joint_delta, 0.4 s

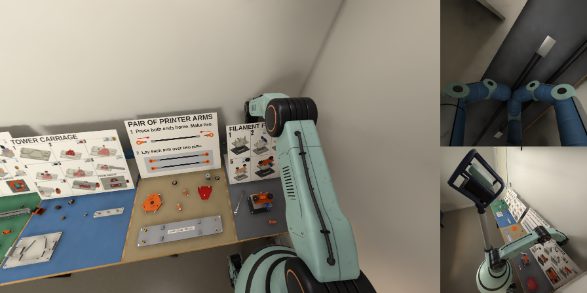R joints 4 54 68 0 55 -9, 608 -41 15, -5 0 -100, 100 8 -5, 1, tips 0 -12 131, 5 4 131, -5 4 131. Torso joints 300. Base. Head -8 50. Camera 47 199 696, 64 -9 -77, -14 -99 0

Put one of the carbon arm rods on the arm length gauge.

R502476507506512500514t500519485i477486473m524486472 B500500500 E501500
